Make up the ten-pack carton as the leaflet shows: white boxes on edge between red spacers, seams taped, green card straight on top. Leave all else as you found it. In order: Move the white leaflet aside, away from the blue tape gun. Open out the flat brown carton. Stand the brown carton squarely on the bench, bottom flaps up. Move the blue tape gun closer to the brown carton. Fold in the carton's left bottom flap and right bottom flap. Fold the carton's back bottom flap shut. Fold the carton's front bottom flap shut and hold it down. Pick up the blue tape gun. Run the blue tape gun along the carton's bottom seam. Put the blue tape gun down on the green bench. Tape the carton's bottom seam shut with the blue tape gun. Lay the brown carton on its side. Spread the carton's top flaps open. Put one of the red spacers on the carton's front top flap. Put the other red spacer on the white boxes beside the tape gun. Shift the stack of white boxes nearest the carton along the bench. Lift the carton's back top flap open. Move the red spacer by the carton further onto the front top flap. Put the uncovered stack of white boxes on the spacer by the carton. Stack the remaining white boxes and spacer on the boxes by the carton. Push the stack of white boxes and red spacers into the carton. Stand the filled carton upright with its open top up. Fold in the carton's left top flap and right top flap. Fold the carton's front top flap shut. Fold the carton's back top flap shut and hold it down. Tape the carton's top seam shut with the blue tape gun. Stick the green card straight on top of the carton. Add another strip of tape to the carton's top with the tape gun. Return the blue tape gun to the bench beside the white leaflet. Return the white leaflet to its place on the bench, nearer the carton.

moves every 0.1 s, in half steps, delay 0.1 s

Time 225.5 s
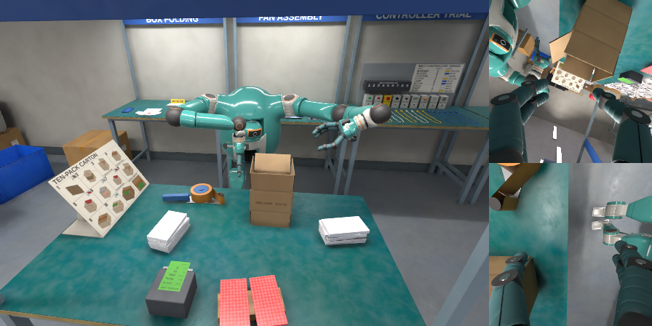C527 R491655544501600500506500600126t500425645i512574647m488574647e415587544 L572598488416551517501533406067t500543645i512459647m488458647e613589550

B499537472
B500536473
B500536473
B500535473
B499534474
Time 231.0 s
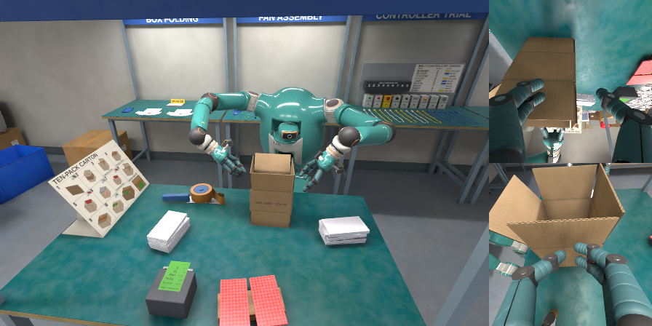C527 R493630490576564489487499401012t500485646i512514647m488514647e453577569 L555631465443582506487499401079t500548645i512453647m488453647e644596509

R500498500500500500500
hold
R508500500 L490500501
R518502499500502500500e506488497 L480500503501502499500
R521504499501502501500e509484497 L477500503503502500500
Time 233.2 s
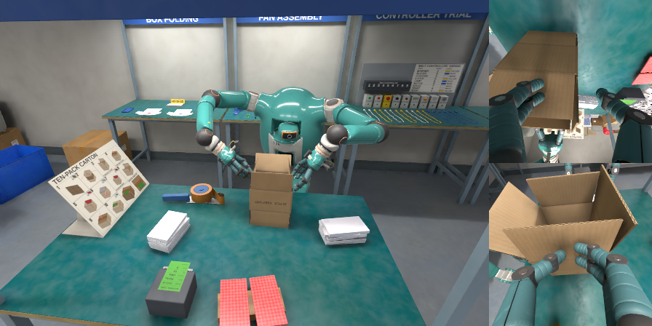C527 R500631489577563488485500401012t500485646i512513646m488514647e455573568 L547631466448585508485500401079t500548645i512453647m488452646e636595506

Ri500503502
hold
R510498499 L489500503500500497500
R527498496500498497500i500503502 L476500504499500490500
R542498495499498496500e516492490 L463502505497498486500
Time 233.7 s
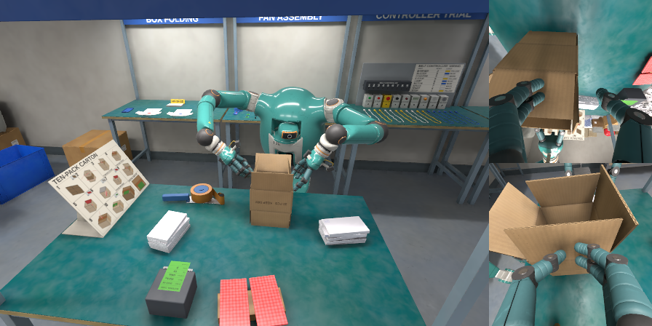C527 R501630489577563488485500401012t500485646i512514646m488514647e455573568 L546631466450586508484500401079t500548645i512453647m488452646e635595506

R548498495499500496500 L458504505497498483500
R547500496499500496500i500503501 L458508505496498482500m500501501
R541508496500498494500 L458514505496498482500
R540520497500498494500i500499499 L458520505496498482500
R531528497500500494500i500498499 L459524504496498482500
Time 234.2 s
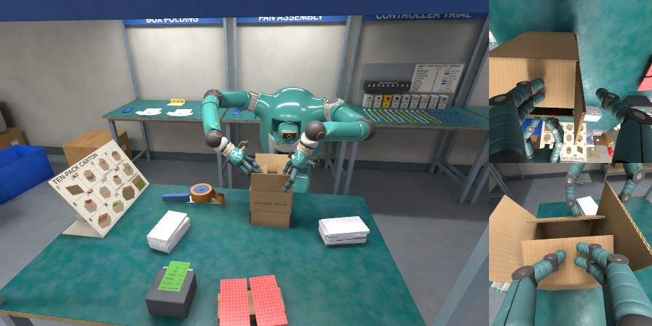C527 R512631488579560488485500401013t500485646i512517648m488512646e458572566 L536633468465593506484500401079t500548645i512453647m488452647e620591503

R523530497500500494500m500503501 L462526504497498483500
R516532499500498494500m500504502 L465530504497498483500
R511532500500500494500 L472528503496498484500
R506522500m500504502 L483520503
R500510500m500504502 Lm500500499
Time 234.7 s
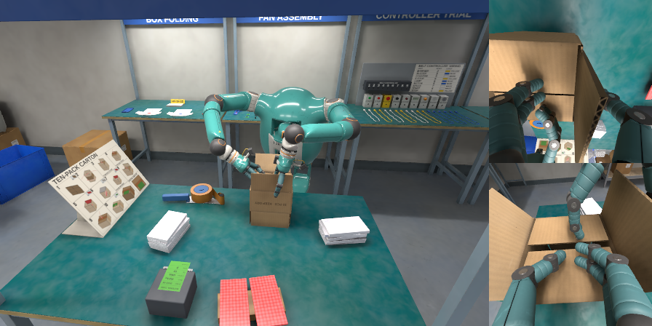C527 R517638488582556488485500401012t500485646i512515647m488513646e459578564 L527639469479598504485501401079t500548645i512452646m488453647e604590504

hold
Rm500504501
R496502499 L496504499t500495500i500506500m500505500
R490502499500498500500 L487504501
R483500500 L479506504499498499500m500505500
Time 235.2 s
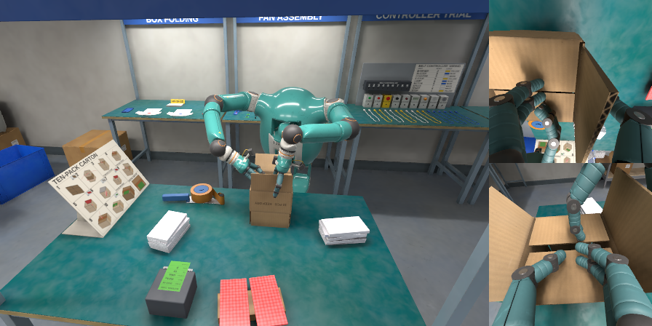C527 R517638488582556488485500401014t500485646i512515647m488516647e459579564 L527640469479598504485501401075t500546645i512454646m488455646e603590504

R480500500499498501500 L475506503497496500500t500496500i500506501m500505500
R480500500499498501500m500501500 L477504503t500496500i500506501m500505500
R487502499500498500500 L487504501t500495500
Rm500499500 Li500503500
Lt500497500i500503500m500503500
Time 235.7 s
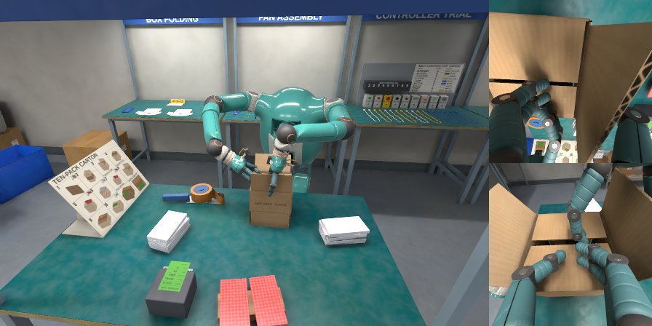C527 R513637488583555489488499401014t500485646i512515647m488517647e459579564 L522640470480598502487500401062t500540645i512461647m488462647e599590505

Rm500499500 Lt500499500i500502500m500501500
Re504494499
Rm500498500e511486494 Lm500499500
Re520476492 Li500502500
Rm500498499e524474490
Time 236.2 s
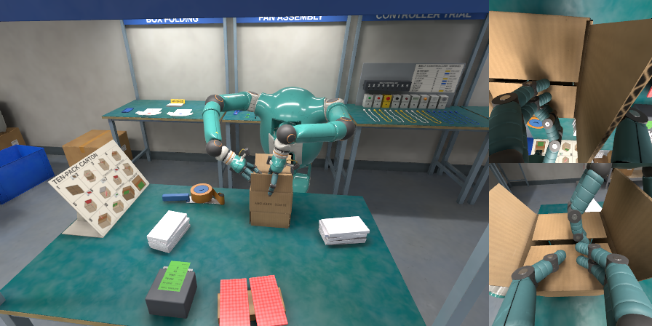C527 R513637488583555489487499401014t500485646i512515647m488516647e460578563 L522640470479598502487500401059t500538645i512461646m488463647e599590505

Rm500498499e526476489
Rm500497499e528476489
Re527480490 Li500503500
Rm500497499e531480489
Re534482486
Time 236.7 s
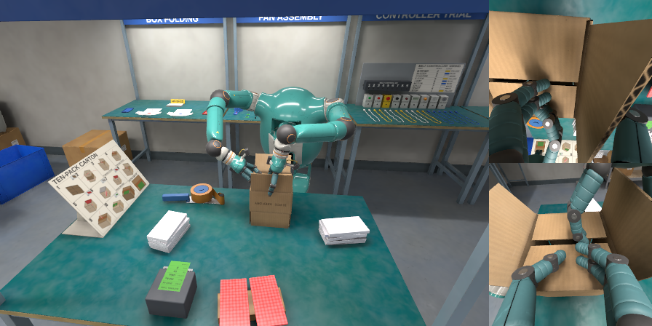C527 R513637488583555489487499401013t500485646i512515647m488515647e469570560 L522640470479598502487499401059t500538645i512462646m488462647e599590505

R477492506t500505500i500494500m500494500
R442470518e466484525
R429456528493504496500t500505500i500494500m500495500e433478549
R452454534480512486500t500505500i500494500m500494500e429466562
R484458535472522477500t500505500i500494500m500494500e422466580
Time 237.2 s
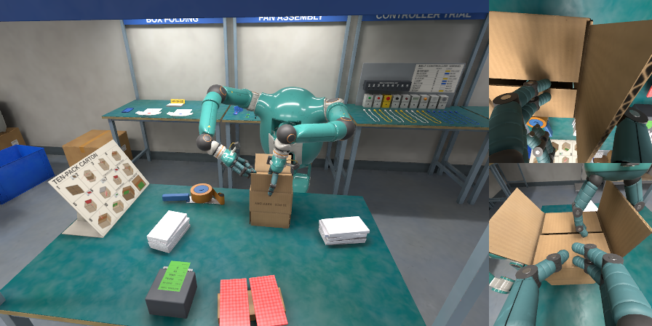C527 R502631492584553485485496401003t500490646i512509647m488510647e463566565 L522640470479598502487500401059t500538645i512463646m488462646e599590505

R507460538468532473500t500501499i500498499m500499499e416478591 Li500501501
R520456543470540476500t500507497i500493497m500494497e416486606
R527452547480546480500t500515492i500488494m500489494e424496611 Le501498501
R531450551494548491500t500522488i500483491m500483492
R534458551511548503500t500518490i500485493m500486494
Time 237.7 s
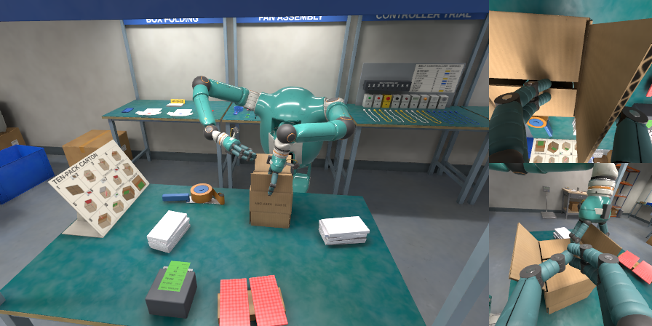C527 R506616504576527441445480419000t500497643i512502645m488503645e438561597 L522640470479598502487500401058t500538645i512464647m488462646e599590505

R534462551521540513500t500511495i500491496m500491497
R529482547530526519500t500504498i500496499m500497499 Li500500499
R525490537530516519500t500498501i500501501m500502501e524442513
R522496531527510519500t500499500m500501500e537428503 Li500499500
R517502528521506516500e540432500 Li500499500m500500501
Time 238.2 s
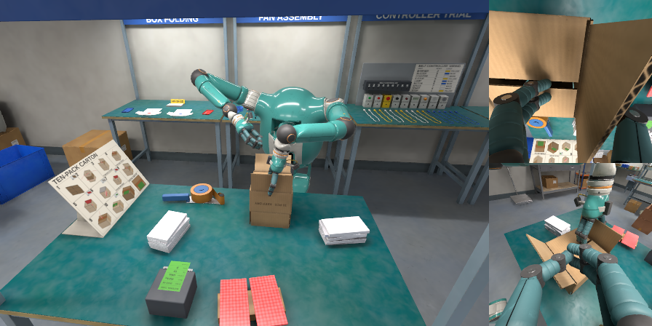C527 R513610515555550433429486431000t500496644i512503646m488504646e437555608 L522640470479598502487500401059t500538645i512463646m488462646e599590505

R510502521515502510500e531452500
R507506516513500507500e520472497
R507506513510500507500
R511512520514500511500
R517522528521498516500e509494486 Li500499501
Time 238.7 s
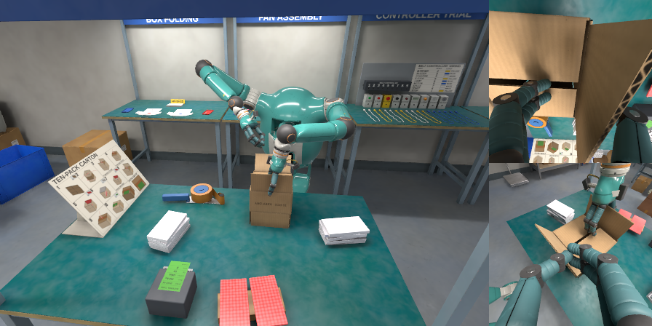C527 R515612520549563440429489431000t500495644i512504646m488504646e444543608 L522640470479598502487499401059t500538645i512463646m488462647e599590505

R524544538530496521500i500499499e507506468
R529574547537492526500e516514439
R532592547541488527500
R532600541539484526500 Li500498500m500500499
R524582530528488520500
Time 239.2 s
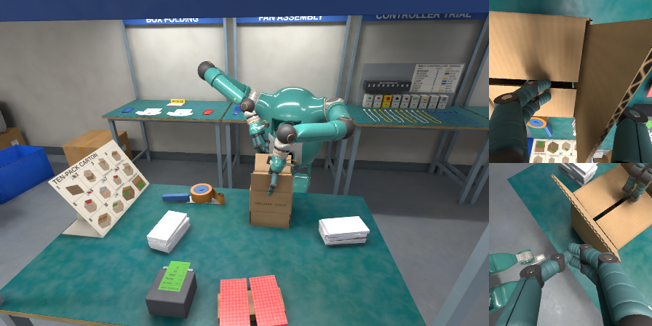C527 R522630532535588467436496423000t500495644i512504646m488504646e449544596 L522640470479598502487499401059t500538645i512463647m488462647e599590505

R510538513513494510500m500499500 L500504500
hold
hold
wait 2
Lm500501501
R499500499
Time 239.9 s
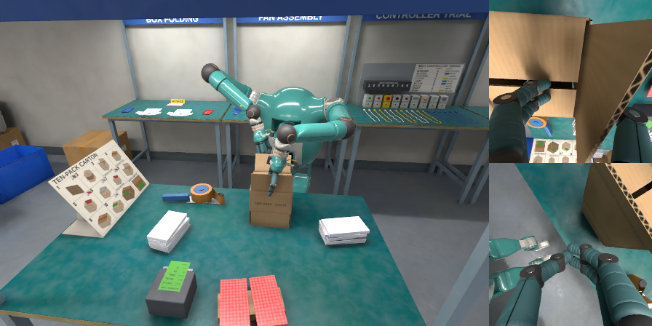C527 R524638536530593477440499420000t500495644i512504646m488504646e455545586 L522640470479598502487500401059t500538645i512462647m488462646e599590505

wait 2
R502490479500502500500
R500478460
R499472456500502500500
R496468459e506496497
R495466460
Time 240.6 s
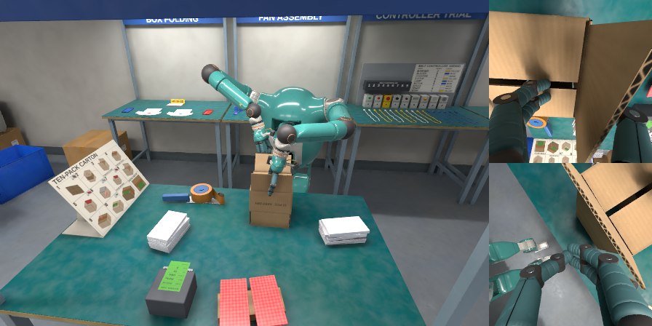C527 R524634529529593477439499421000t500495644i512504646m488504646e455546584 L522640470479598502487500401059t500538645i512462647m488462647e599590505

R495466458
R493476456497502497500
R490486453496504493500
R489492449494504491500
R490496448492504491500
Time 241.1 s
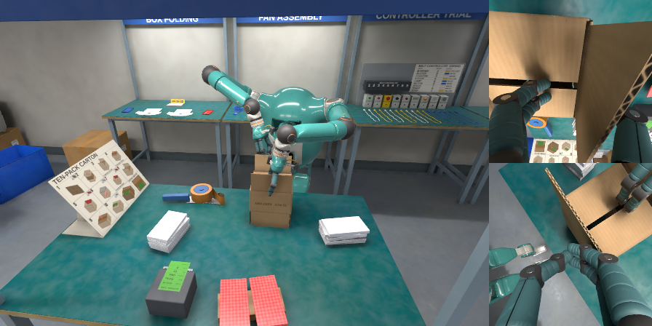C527 R523627517531592475438500422000t500495644i512503646m488504646e456548582 L522640470479598502487499401059t500538645i512462647m488463647e599590505

R492504449489506489500
R493514450486508486500e492522491
R493520453485512482500e492524491
R493526456482514479500e486524497 Lm500499499
R487534465479514479500
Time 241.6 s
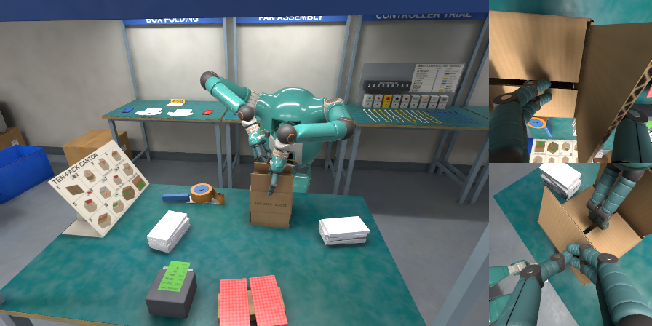C527 R521628503540584463432500426000t500495644i512502646m488504646e453554580 L522640470479598502487499401058t500538645i512463646m488464647e599590505

R486540480479512481500 Li500498501m500497500
R489534491489506489500
Lm500497501
Li500498500
Rt500501499 Lm500497500
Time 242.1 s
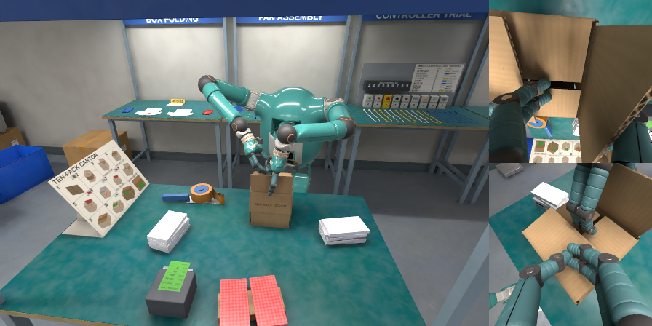C527 R519634498548571449427500432000t500494645i512503646m488500644e450558580 L522640470479598502487499401059t500538645i512462647m488463646e599590505

Ri500499500m500503502 Lm500497501
R497510500
R497512500m500504502
R499514501
R499514501
R497512500 Lm500498500
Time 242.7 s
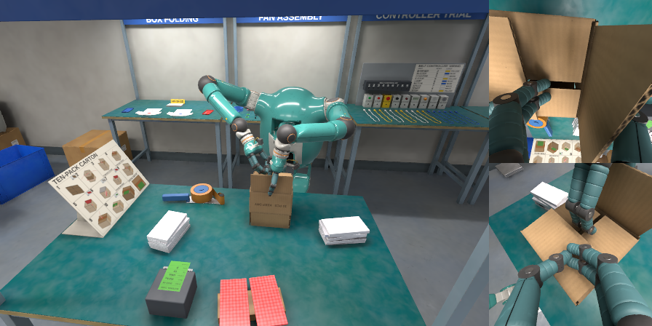C527 R519635497548571448427500432000t500494644i512503646m488500644e451558580 L522640470479598502487499401060t500538645i512462647m488462647e599590505

R497512500 Li500499500
Rt500501500
R499510501
Rm500505502 Li500499500
Rt500501499 Lm500500499
L499500499t500504500i500496500m500497500
R499512501 L500480497i500495500
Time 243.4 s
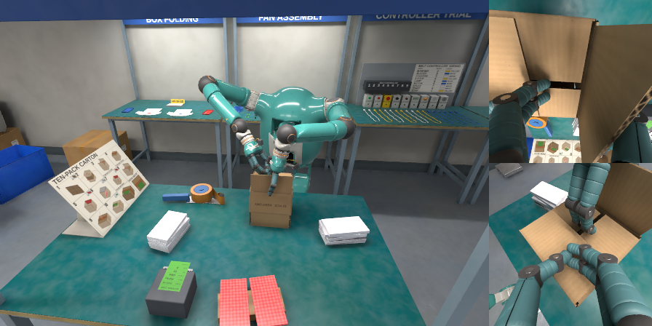C527 R519636497547571448427500432000t500493644i512503646m488501644e451558579 L522640470479598502487499401060t500538645i512462646m488461646e599590505

R499514501 L500460497m500498500
R499516501501500501500 L506450506500500503500
Rt500500499 L511452517501502507500i500500501
R497516503m500506503 L518470530503502511500i500501500
R497518503 L524490541504502516500
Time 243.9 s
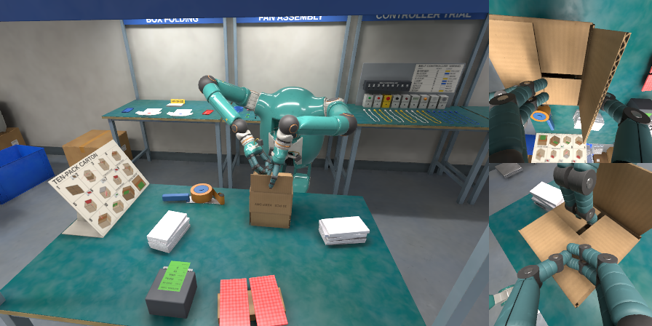C527 R519636497548571448427499432000t500493644i512502646m488500643e451558579 L523630471477597502487499401067t500542645i512457647m488459646e601585505

Rt500501500 L531508543504500521500
R499516501t500501500 L534522540506500525500t500496500
Rt500501500 L537536534507500527500t500493500
Rm500509505 L534544526508500528500t500491500
R499516499 L525544511515500524500t500490500
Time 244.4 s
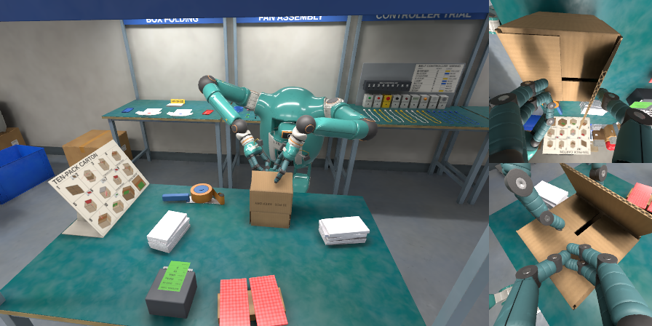C527 R519636498548571448427500432000t500492644i512502646m488497641e451558579 L530632482457590505486499401073t500548645i512459647m488459646e624592504

Rt500501500 L518538499523500517500t500490500
Rm500509505 L510526496517498509500t500491500
L506518497t500492500
R499516499 Lt500493500
Rm500510506
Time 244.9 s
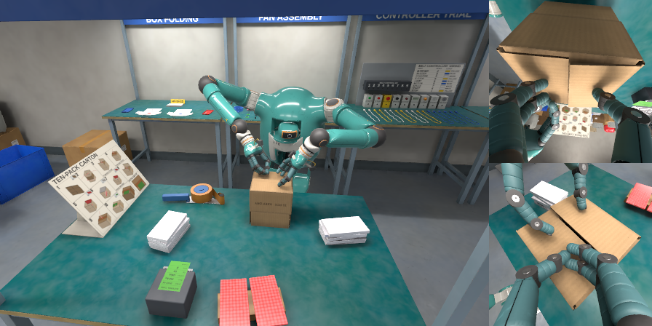C527 R519636498548571448427500432000t500491644i512502646m488498641e451558579 L534637483444582513486506401066t500542645i512459647m488459646e634600506

hold
Rt500500499 L501514499
L501516499t500496500
hold
Rm500510505 L500516500t500497500
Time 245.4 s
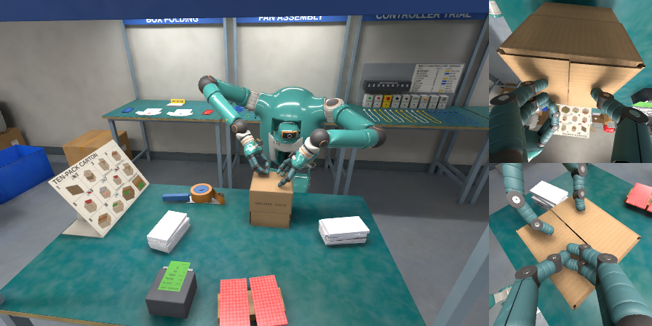C527 R519636498547571448427500432000t500491644i512502646m488498641e451558579 L534638483444582513487506401064t500540646i512459646m488459646e634600506

Lt500498500
R499518499 L500518497
Rm500510506 Lt500499500i500500501
hold
hold
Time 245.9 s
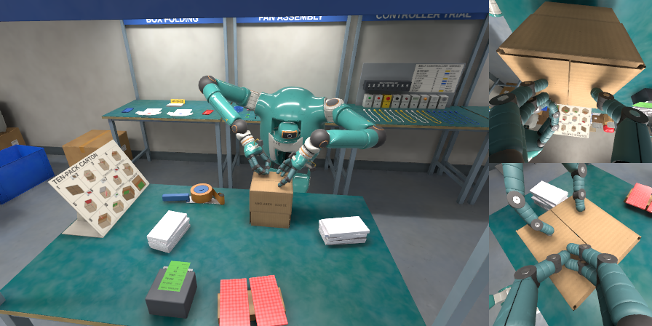C527 R519636497547571448427499432000t500491643i512502646m488498640e451558579 L534638483444581513487507401064t500540646i512459646m488459646e634601506

R476492518503498503500t500497501i500503500m500514506 L500518500t500500499
R449472534504496507500t500484503i500515502m500526508
R423474528506488517500t500472502i500523501m500530504 Lt500501500
R411492518511478526500t500472501i500526501m500529501 Lt500502501i500501501
R404516514515474530500t500482499i500521499e477522517 L500520497
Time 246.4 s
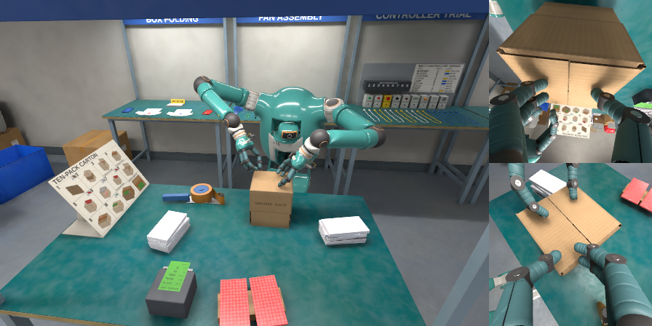C527 R506632503543577453431495428032t500472646i512518647m488524648e443560588 L534638484444582514486507401064t500540645i512459646m488459646e634601506

R402534512515474533500t500493499i500514499m500510499e490512507 Lt500502501
R402544512514474534500t500499500e497512500 Lt500503501i500501501
R402546512514474531500t500501500i500504500m500500499e497516494
R404546511514474531500e500512492 Lt500504500
R407548511513474533500t500501500m500499500 Lt500504500
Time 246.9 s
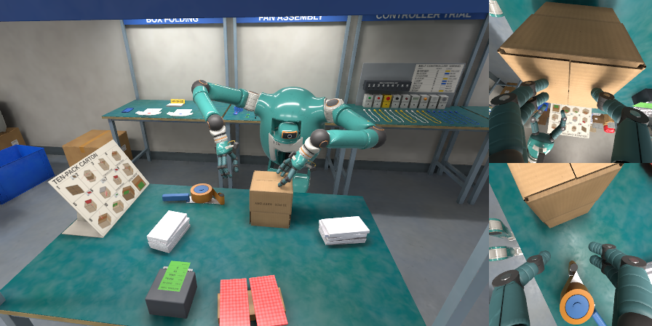C527 R479642507527593474453489412058t500461645i512535646m488538647e440566590 L534638483444581514486507401065t500540646i512459647m488459646e634601506

R405546509513476533500
R404546511513476533500t500501500 L500518497
R405550512514476531500e506516483
R405550512514476531500t500501500m500499500e509512480 Lt500504500
R407550511513476533500
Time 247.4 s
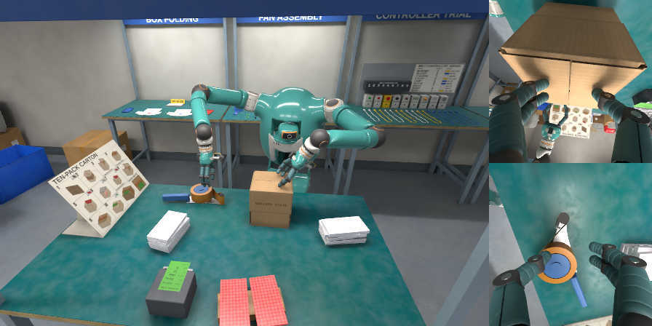C527 R452655511502599489479490403057t500462645i512536646m488537647e440570587 L534638484444582514486507401065t500541645i512460647m488459646e634601506

R407554514513476533500 Lt500504501i500499500
R407550511511476531500 L500520497
R415550511513478530500 Li500498500
R449530505508486517500
R482510501 Li500497501
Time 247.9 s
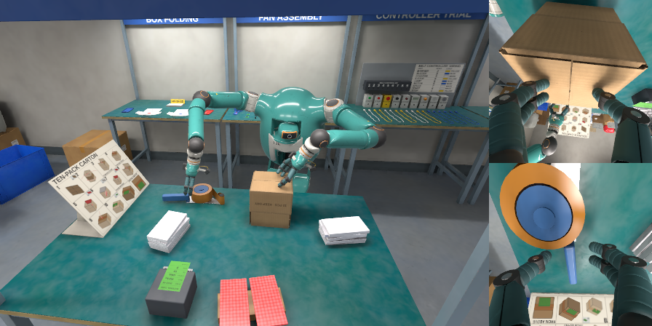C527 R427669515475597499502499400057t500462645i512536646m488536647e441577582 L534638483444581513487507401066t500542646i512461646m488459646e634601506

hold
R501502499 Li500496501
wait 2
Li500495501
R501504499 Lt500504500
hold
Li500494501
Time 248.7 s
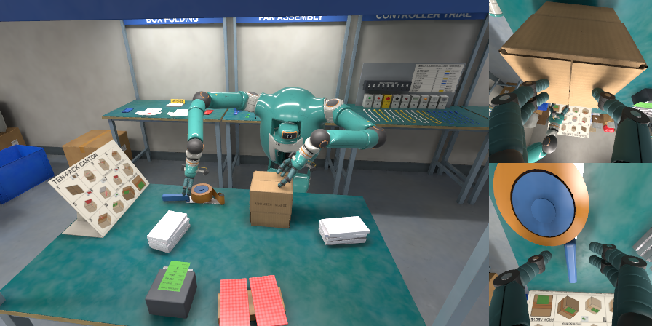C527 R426669515475597499503499400057t500462645i512536646m488536647e441578582 L534638483444581513487507401065t500542646i512461646m488459646e634601506

hold
hold
R482520498500500503500
R467542498500498503500e503524492 Li500493501
R470556498e504532487
R480554497
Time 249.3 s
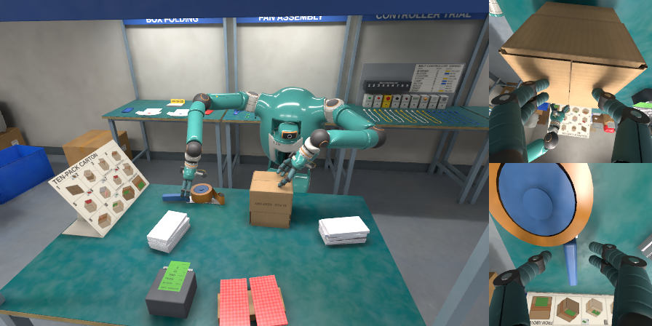C527 R423674515474596499504500400057t500462645i512536646m488536647e442581580 L534638483444581514487507401065t500542646i512460646m488459646e634601506

R492536500 Li500493501
R496508499
hold
Rt500504500i500496500m500496500 Li500493501
Rt500505500i500495500m500495500 Lt500505500
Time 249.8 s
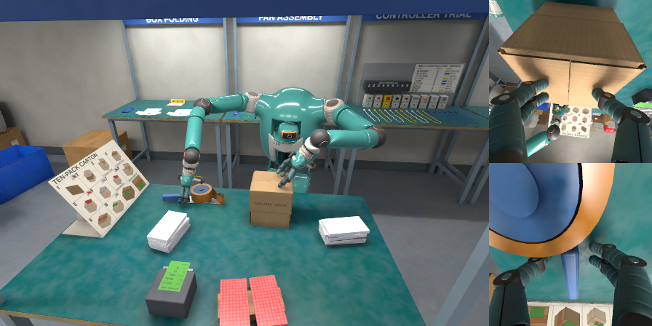C527 R420681515474596498504499400057t500462645i512536646m488536647e442586579 L534638483444581514486507401066t500542645i512459647m488459646e634601506

Rt500505500m500495500
Rt500505500i500495500m500495500
Rt500505500i500495500m500495500
Rt500505500i500495500m500495500
Rt500505500i500495500m500495500
